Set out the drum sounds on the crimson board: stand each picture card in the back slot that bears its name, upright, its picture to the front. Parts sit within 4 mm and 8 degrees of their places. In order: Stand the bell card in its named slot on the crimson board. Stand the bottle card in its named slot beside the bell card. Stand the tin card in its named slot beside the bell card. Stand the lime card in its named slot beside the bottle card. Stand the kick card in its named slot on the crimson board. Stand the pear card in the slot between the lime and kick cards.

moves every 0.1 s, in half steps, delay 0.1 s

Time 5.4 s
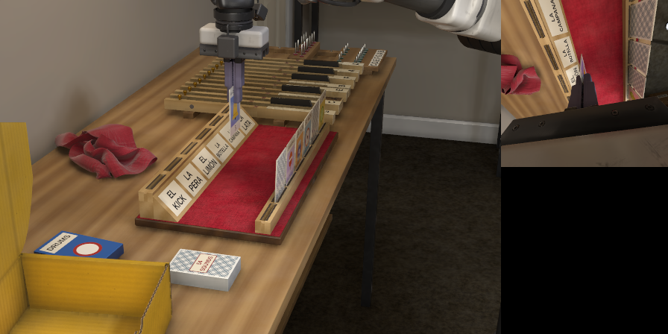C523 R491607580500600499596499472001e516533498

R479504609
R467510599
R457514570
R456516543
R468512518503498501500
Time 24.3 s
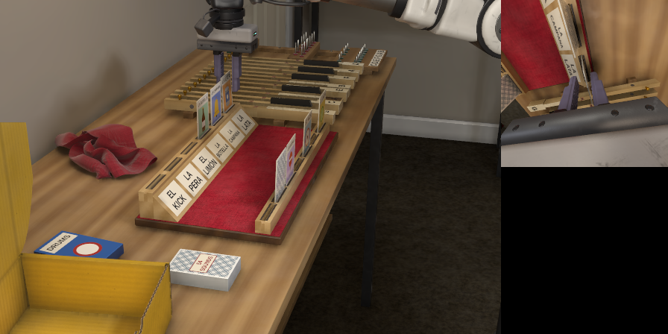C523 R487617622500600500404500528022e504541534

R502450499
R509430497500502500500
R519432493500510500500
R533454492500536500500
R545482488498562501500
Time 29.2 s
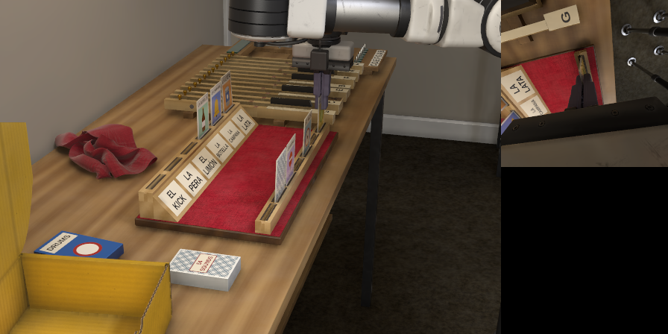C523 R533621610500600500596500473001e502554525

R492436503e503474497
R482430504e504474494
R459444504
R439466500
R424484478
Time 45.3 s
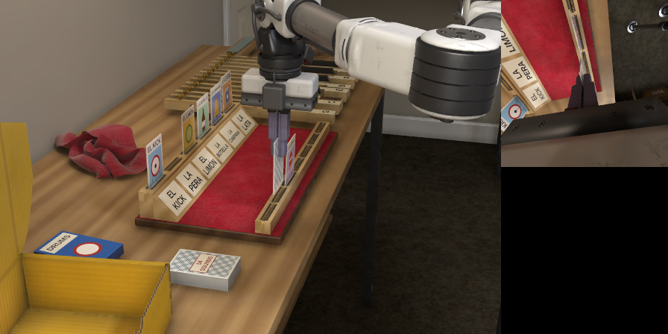C523 R509612534500600500596500472001e554557455

R447468517500454500500
R447486517502428499500
R455494516502408499500
R461498516501398502500
R463500515501396502500
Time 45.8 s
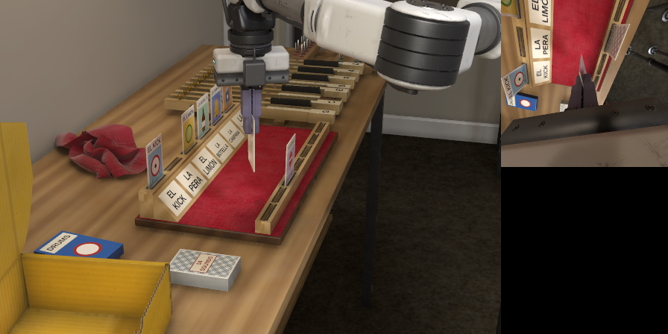C523 R497607538500600500594500534001e545551461

R461500516501396502500e471488521
R464498517502396499500
R464500517500396500500
R464500517500396500500
R461500516501398502500
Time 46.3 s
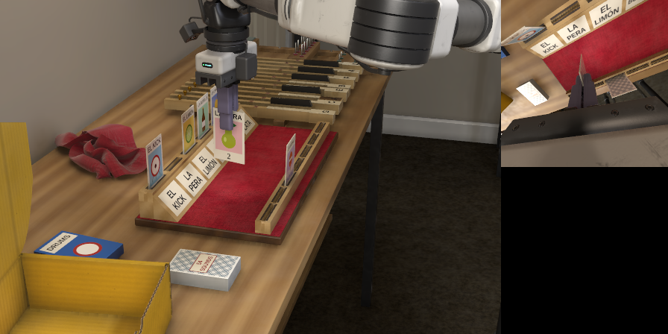C523 R488607542501600500533500595001e537547466

R462500518501398502500
R464500517500396500500
R464500517500396500500
R463502515501396502500
R463504515501396502500e478492523
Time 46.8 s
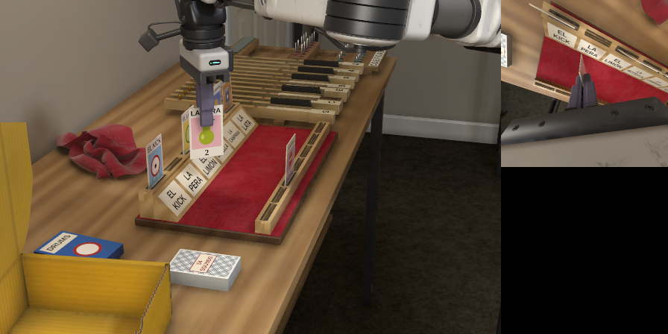C523 R479607546500600500447501585001e531542473

R460506514501396502500
R457508515502402499500
R453510517500428500500
R455512516500456500500
R470510511501480502500
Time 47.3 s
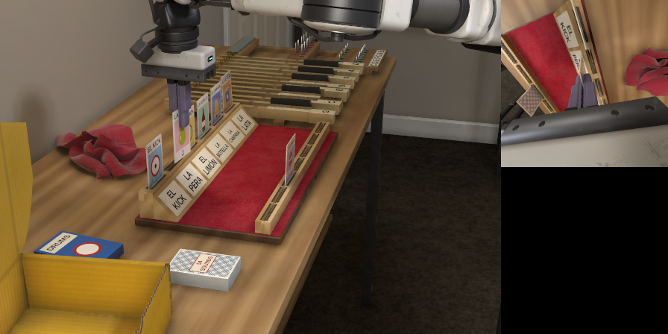C523 R468609550501600500405501531001e524542480

hold
hold
hold
hold
R498506501
R498510501
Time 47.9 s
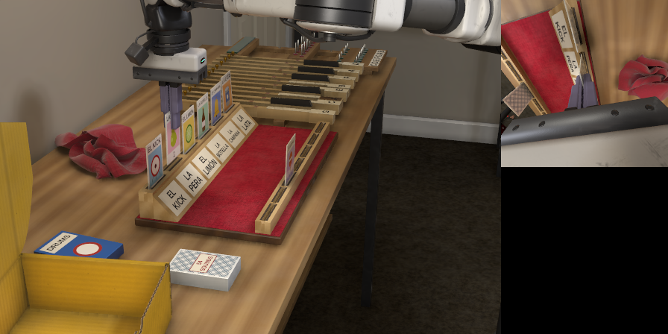C523 R466610551500600500404500528001e524542481

R498516501
R500518500
R500522500
R500522500
R500518500
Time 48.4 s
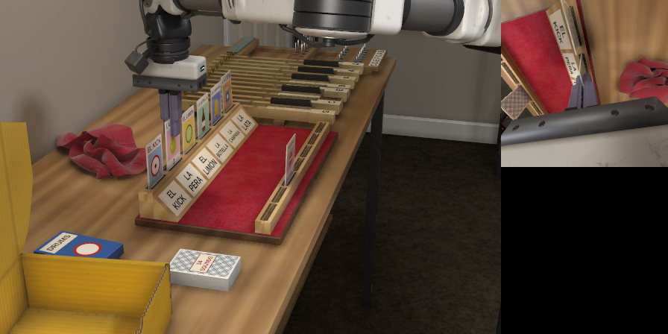C523 R466614551500600500404500528001e523544481

R500512500
hold
hold
R500502500499500498521
hold
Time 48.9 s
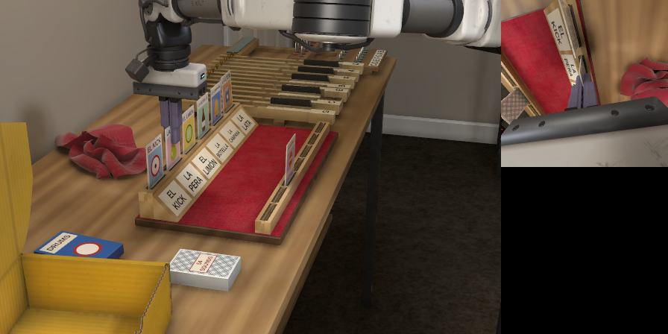C523 R466616551500600500404500528001e523545481

hold
hold
hold
hold
hold
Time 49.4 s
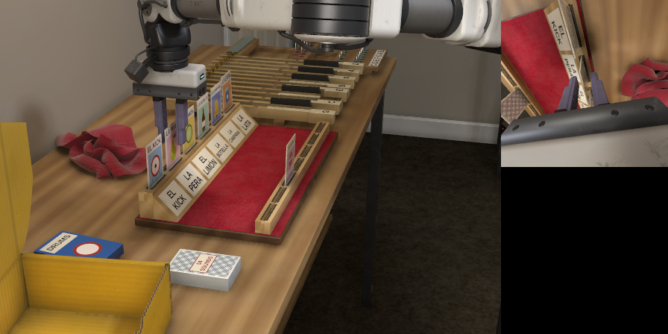C523 R466617551501600500404501528022e523545481

hold
R500478500
R500454500
R503424501
R509410501500502500538
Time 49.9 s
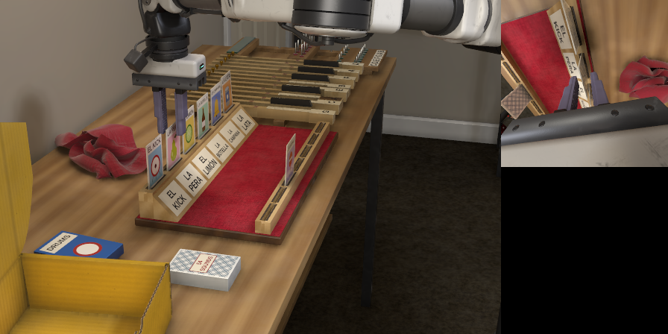C523 R466609551501600500404501528022e524541481

R527408503
R548420504500500500500e527462486
R572436504
R587450507
R598458508e543472472
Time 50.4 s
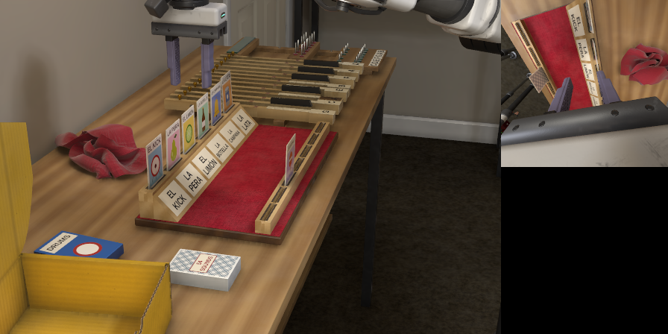C523 R479590552500600500404500528057e531531477

R598462508e532502470
R583468507e522512473
R563476503e517508481
R535488503e512496492
R515496501
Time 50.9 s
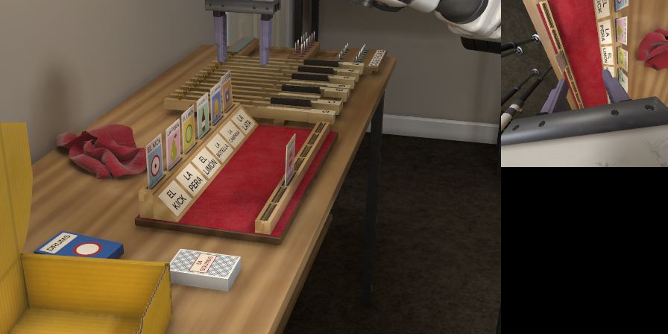C523 R497583553500600500404500528060e538530472

hold
hold
hold
hold
hold
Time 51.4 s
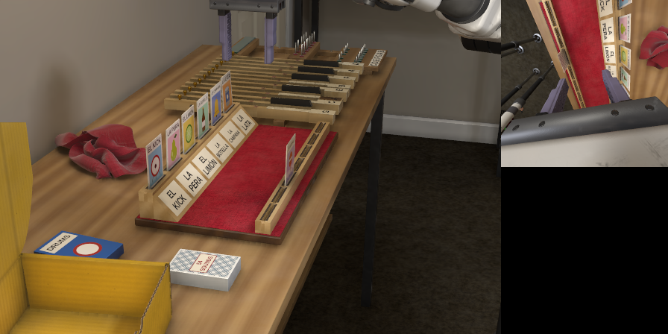C523 R498583553500600500404500528060e538530472

hold
hold
hold
hold
hold
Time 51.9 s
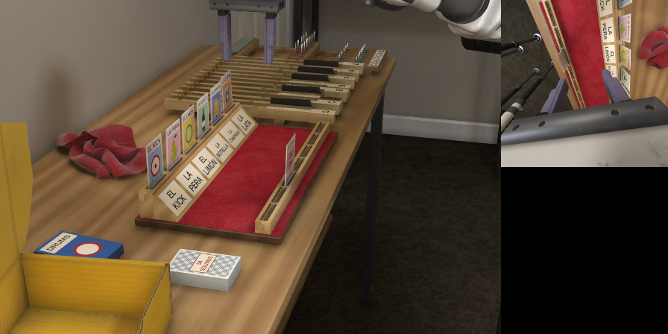C523 R498583553500600500404500528060e538530472

done
